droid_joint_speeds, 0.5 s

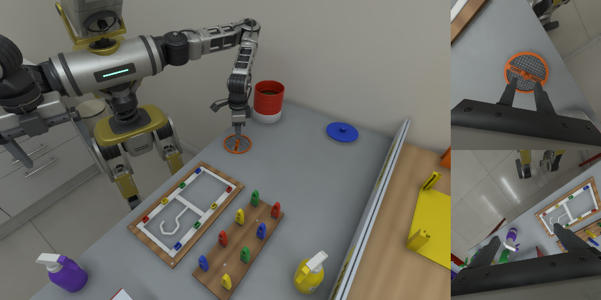R joints 131 49 -102 113 -58 97 -117, 356 -188 314, 0 0 -100, 0 100 0, 110. L joints 72 92 -90 136 78 -78 105, 271 336 63, 0 0 -100, -87 50 0, 35. Torso joints 438. Base. Camera 874 -64 675, -62 35 -70, 52 86 -3

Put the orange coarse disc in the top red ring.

[0.00, 0.00, 0.00, 0.00, 0.00, 0.00, 0.00, 0.00, -0.16, -0.09, -0.12, -0.09, -0.21, 0.20, 0.05, 0.68, 0.000, 0.000, 0.000, 0.000]
